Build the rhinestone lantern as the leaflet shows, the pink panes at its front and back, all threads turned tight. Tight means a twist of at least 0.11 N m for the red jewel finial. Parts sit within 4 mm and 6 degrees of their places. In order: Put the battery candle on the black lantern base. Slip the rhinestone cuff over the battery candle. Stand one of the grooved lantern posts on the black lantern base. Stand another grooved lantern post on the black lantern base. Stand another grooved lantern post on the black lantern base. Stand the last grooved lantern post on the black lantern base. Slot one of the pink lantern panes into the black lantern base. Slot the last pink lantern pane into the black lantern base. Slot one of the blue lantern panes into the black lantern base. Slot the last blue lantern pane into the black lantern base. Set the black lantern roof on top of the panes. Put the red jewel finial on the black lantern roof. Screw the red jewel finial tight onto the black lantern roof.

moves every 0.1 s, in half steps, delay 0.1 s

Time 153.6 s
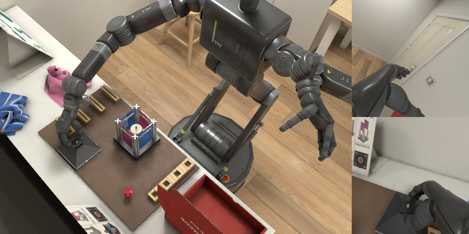C557 R417831434533589469431500428027t515525624i523567625m506567625r490540560l481537558e456778535 L589705370440519422420496560096t515512623i521394624m504394625r487393622l472396602e666730419

R500458503
R506424502
R512400504
R521386508e478452528
R533384509e480452532
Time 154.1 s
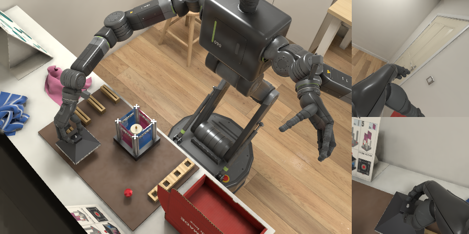C557 R418815435533589469430500428027t515525624i523567625m506567625r490540560l481537558e452771540 L589705370440519422420496560096t515512623i521394624m504394625r487393622l472396602e666730419

R548392512e484458533
R561400514e487464532
R577414520e490470535
R590434522e493478534
R603456524
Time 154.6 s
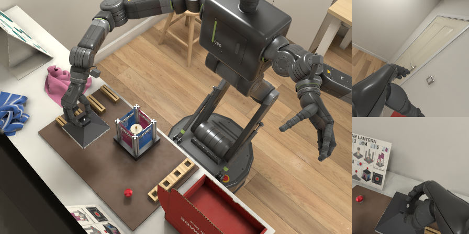C557 R433790438532589468430500428027t515525624i523567625m506567625r490540560l481537558e448762549 L589705370440519422420496560096t515512623i521394624m504394625r487393622l472396602e666730419

R612480525
R614496526
R614502526
R605506525
R591508520
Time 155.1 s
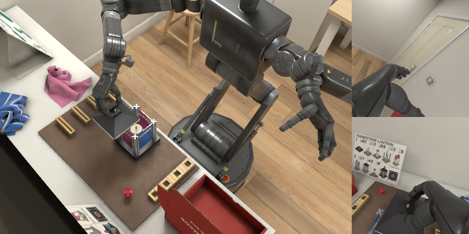C557 R462787445532589468430500428027t515525624i523567625m506567625r490540560l481537558e448763554 L589705371440519422420496560096t515512623i521394624m504394625r487393622l472396602e666730419

R564512513
R537514509
R514508505
hold
hold
